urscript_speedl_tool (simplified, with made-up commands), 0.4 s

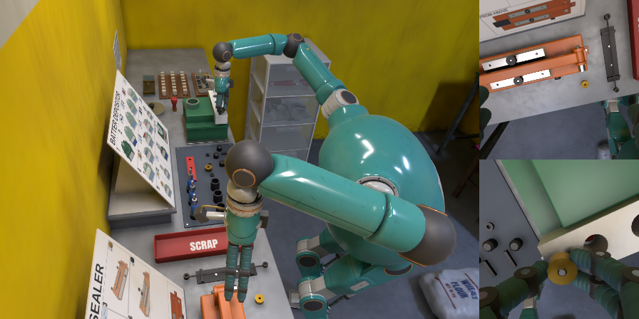R -27 719 1200, 1 100 1, 18 -1 98, 17, tips 0 -17 146, 12 18 146, -12 17 147. L 35 561 392, 0 100 0, 8 0 100, 126, tips 0 75 145, 12 -74 147, -12 -74 147. Base. Camera 862, 4 63 78, 100 -7 0

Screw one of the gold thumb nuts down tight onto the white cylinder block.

right: speedl(in_tool([0.001, 0.001, 0.000, 0.01, -0.02, 1.40]), a=5)
right: rq_move(250)
right: set_thumb([0.000, 0.000, 0.000])
right: set_index([0.000, 0.000, 0.000])
right: set_middle([0.000, 0.000, 0.000])
left: speedl(in_tool([0.000, 0.000, 0.000, 0.00, 0.00, 0.00]), a=5)
left: rq_move(0)
left: set_thumb([0.000, 0.000, 0.000])
left: set_index([0.000, 0.000, 0.000])
left: set_middle([0.000, 0.000, 0.000])
set_base([0.000, 0.000, 0.000])
